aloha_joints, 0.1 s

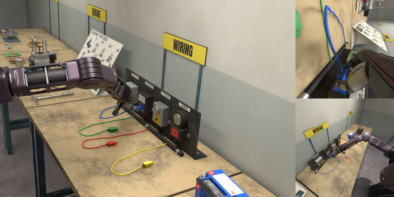R joints 101 16 -133 73 36 3 14, 667 10 861, 75 3 -66, -7 100 -3, 12, tips 12 22 104, 13 55 105, 6 38 52, -8 35 47, -18 35 42. Torso joints 580. Base. Camera 4 -1223 1468, 47 80 -37, 87 -49 6
[1.755, 0.288, -2.324, 1.271, 0.628, 0.050, 0.237, 0.15, 0.012, 0.022, 0.104, 0.013, 0.055, 0.105, 0.006, 0.038, 0.052, -0.008, 0.035, 0.047, -0.018, 0.035, 0.042, 0.580, 0.000, 0.000, 0.000]

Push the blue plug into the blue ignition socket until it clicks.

[1.768, 0.249, -2.376, 1.212, 0.642, 0.105, 0.264, 0.00, 0.014, 0.038, 0.099, 0.015, 0.041, 0.100, 0.006, 0.038, 0.052, -0.008, 0.034, 0.048, -0.018, 0.035, 0.042, 0.580, 0.000, 0.000, 0.000]
